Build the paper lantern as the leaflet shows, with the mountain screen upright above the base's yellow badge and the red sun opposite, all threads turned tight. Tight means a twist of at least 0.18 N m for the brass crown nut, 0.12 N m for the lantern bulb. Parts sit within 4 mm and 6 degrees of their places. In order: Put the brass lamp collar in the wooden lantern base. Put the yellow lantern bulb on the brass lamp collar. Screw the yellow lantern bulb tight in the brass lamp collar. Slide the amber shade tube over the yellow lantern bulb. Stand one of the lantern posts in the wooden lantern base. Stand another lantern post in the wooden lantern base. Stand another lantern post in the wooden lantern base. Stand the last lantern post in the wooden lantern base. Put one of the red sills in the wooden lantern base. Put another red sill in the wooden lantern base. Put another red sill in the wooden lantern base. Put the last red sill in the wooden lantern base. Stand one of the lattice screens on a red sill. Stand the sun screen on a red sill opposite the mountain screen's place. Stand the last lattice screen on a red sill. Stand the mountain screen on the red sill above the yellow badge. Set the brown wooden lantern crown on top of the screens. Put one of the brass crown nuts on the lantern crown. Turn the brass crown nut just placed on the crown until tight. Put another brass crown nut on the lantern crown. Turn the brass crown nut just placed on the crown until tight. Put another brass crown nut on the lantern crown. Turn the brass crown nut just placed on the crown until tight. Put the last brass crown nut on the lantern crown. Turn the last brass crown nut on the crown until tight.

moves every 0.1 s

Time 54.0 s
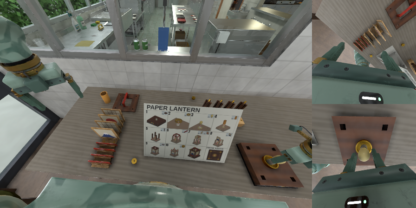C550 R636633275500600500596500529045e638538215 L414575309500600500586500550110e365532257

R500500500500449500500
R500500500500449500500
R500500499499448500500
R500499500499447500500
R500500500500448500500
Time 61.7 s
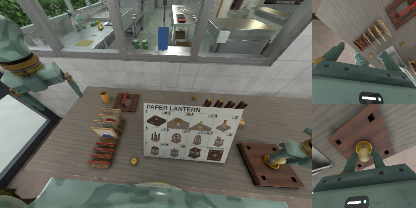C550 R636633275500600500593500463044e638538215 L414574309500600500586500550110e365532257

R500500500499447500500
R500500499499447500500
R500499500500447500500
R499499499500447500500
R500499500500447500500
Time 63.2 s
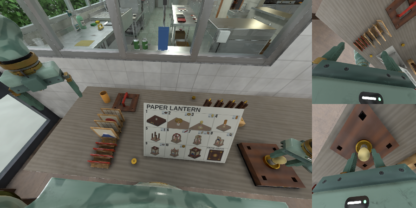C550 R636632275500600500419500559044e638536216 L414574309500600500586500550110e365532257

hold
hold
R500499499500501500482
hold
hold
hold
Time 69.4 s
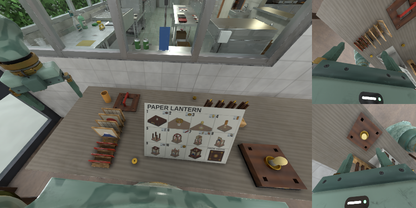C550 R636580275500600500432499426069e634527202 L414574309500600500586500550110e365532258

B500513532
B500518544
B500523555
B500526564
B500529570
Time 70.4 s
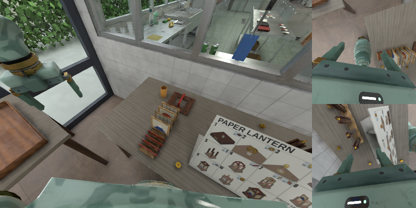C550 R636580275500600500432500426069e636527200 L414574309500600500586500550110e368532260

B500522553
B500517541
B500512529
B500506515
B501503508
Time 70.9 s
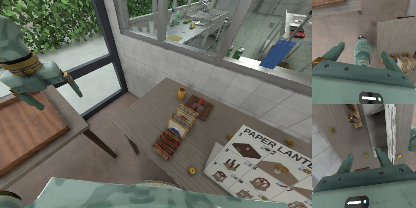C550 R636580275500600500432500426069e635527203 L414574309500600500586500550110e366532257

B503504512
B506508525
B509512539
B512517550
B514520559
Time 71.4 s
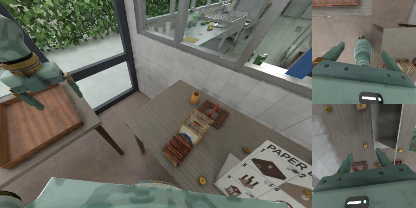C550 R636580275500600500432500426069e634527203 L414574309500600500586500550110e365532257

B516523567
B516524572
B516525574
B517525574
B516524571
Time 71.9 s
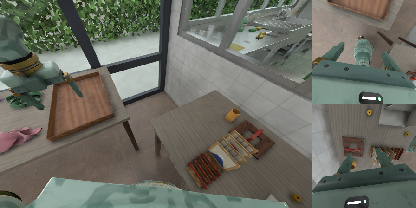C550 R636580275500600500432500426069e635527198 L414574309500600500586500550110e368532259

B515522564
B513519556
B511516547
B508512535
B505507522
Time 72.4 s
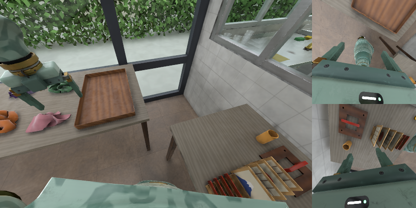C550 R636580275500600499432500426069e635527203 L414574309500600500586500550110e366532257

B502503509
hold
hold
hold
hold
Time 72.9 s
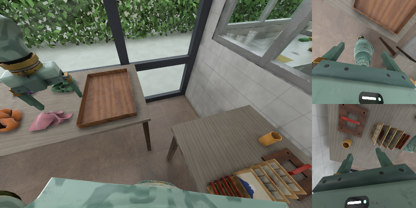C550 R636580275500600500432500426069e634527203 L414574309500600500586500550110e365532257

hold
hold
R506509505
R512520513500499500500
R516529521500498500500
R518536526500497500500
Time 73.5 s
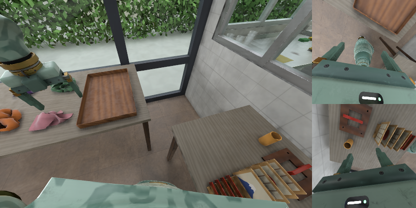C550 R640588281500600500433499425069e636530209 L414574309500600500586500550110e365532257

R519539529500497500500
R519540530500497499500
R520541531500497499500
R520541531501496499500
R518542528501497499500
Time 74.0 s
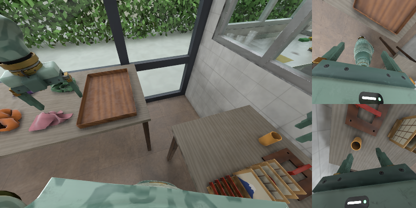C550 R651610297499600499438499421069e638543227 L414574309500600500586500550110e365532257

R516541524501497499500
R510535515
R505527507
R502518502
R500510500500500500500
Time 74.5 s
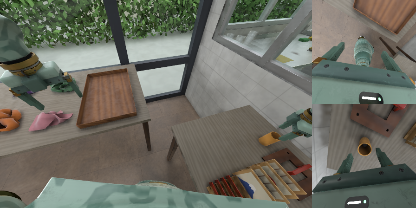C550 R656627305500600500440500420069e636553238 L414574309500600500586500550110e365532257

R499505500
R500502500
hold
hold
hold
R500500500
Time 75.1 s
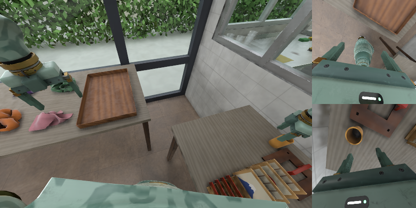C550 R656628305500600500440499420069e636554238 L414574309500600500586500550110e365532257

R505496498
R514489495
R522484492
R526483491
R522492492
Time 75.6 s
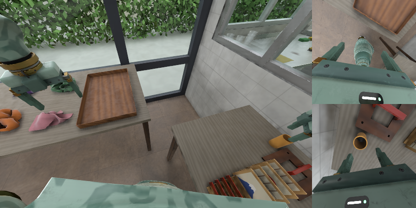C550 R664623302499600500440499420069e636552238 L414574309500600500586500550110e365532257

R513507495
R506514498
R502511499
R500507499
R500504499
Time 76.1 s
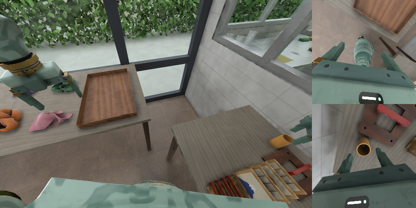C550 R668627301499600500440499420069e635554239 L414574309500600500586500550110e365532257

hold
R500500500
hold
hold
R500510501
R500521501
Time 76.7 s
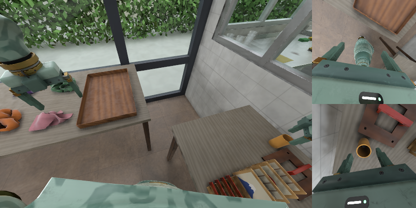C550 R668631301499600500440500420069e635555240 L414574309500600500586500550110e366532257

R500523500
R500519499
R499513500
R500508500
R500504500
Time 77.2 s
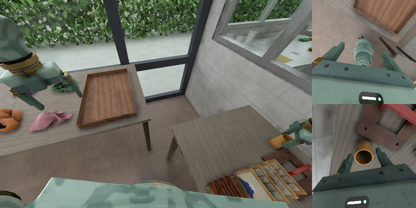C550 R668639301499600500440499420069e633560243 L414574309500600500586500550110e365532257

hold
R500500499
hold
hold
R500500500
R500500500500500500476
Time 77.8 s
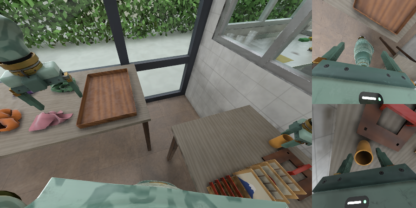C550 R668639301500600500440500420069e633560243 L414574309500600500586500550110e365532257

hold
hold
hold
R500498500
R500489500
R500477500
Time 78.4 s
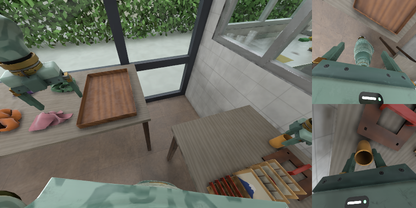C550 R668638301500600500440500420048e634559242 L414574309500600500586500550110e365532257

R500466500
R500458500
R500453500
R499451500
R499451500
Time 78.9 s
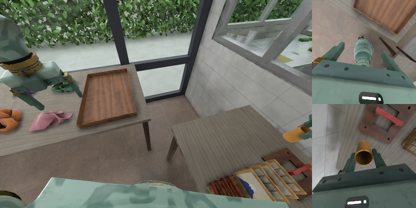C550 R668615301500600500440500420048e636549237 L414574309500600500586500550110e365532257

R500451500
R500451500
R500451500
R500453501
R499457501
